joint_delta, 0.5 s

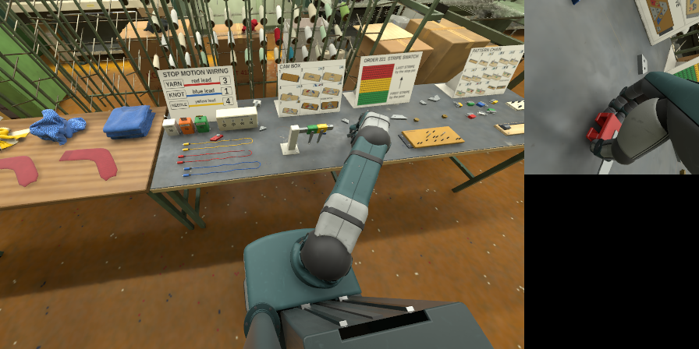R joints 39 70 49 27 -42, 642 -488 24, -20 -36 -91, 98 -11 -17, 34, tips 16 22 124, 21 71 125, 3 72 125. Torso joints 618. Base. Camera 10 161 758, 55 -9 -83, -16 -99 0

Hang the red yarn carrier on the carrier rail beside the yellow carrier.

R497390669334549485t502525493i500484495m500491497 B500500500
